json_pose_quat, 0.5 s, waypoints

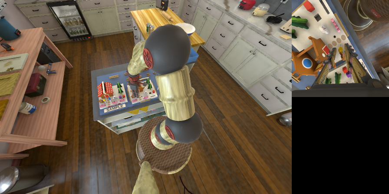R 436 -68 99, -1 0 -100, -63 77 1, 28. Base. Camera 29 149 836, 39 -31 -87, -62 -79 0
{"arm": {"position": [0.436, -0.068, 0.099], "rotation": [0.006, 0.336, -0.942, -0.004], "gripper": 0.028}, "base": [0.000, 0.000, 0.000]}

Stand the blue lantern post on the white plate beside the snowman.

{"arm": {"position": [0.422, -0.137, 0.152], "rotation": [0.004, 0.210, -0.978, -0.004], "gripper": 0.032}}
